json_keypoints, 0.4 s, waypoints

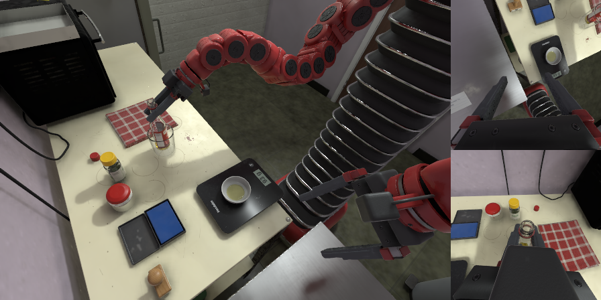R 791 -293 1118, 77 -13 -62, -17 -99 -1, 21. L 678 181 1187, 18 -32 -93, -29 -92 26, 80. Camera 893 187 1529, -39 -49 -78, -82 57 5
{"right": {"points": [698.8, -277.3, 1192.8, 795.0, -272.5, 1118.1, 787.9, -313.3, 1117.9]}, "left": {"points": [656.3, 219.3, 1298.7, 663.3, 135.1, 1199.9, 692.8, 227.1, 1174.2]}}

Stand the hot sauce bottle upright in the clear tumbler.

{"right": {"points": [697.4, -276.5, 1183.0, 791.5, -282.1, 1108.1, 788.1, -301.8, 1108.0]}, "left": {"points": [656.0, 219.9, 1298.5, 663.3, 135.7, 1199.7, 692.8, 227.7, 1174.0]}}
